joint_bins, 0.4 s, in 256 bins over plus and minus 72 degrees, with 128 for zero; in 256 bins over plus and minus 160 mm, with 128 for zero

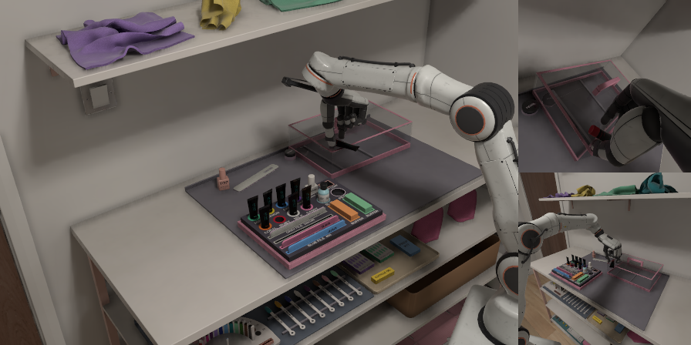R joints 14 21 76 -65 92 58, 638 -278 127, 0 -2 -100, -4 -100 2, 19, tips 21 38 177, 22 95 178, 9 62 101, -14 57 93, -31 56 83. Torso joints 296. Base. Camera 47 1097 931, 45 -72 -52, -86 -51 -5

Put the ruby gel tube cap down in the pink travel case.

142 121 126 145 151 124 36 128 128 128 128 128 128 128 128 131 128 128 128 129 127 129 128 128 128 128
